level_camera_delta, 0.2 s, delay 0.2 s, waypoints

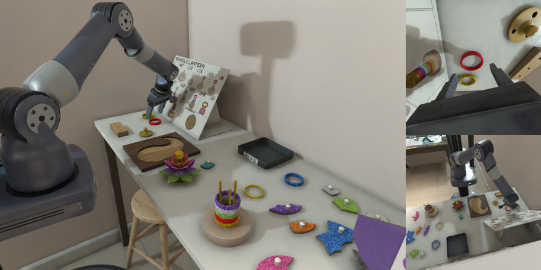R -222 439 1136, -36 91 20, -50 -1 -87, 77. Base. Camera 1286, 0 44 90, 100 0 0

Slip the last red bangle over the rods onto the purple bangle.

R500530499500500500475 B500501500
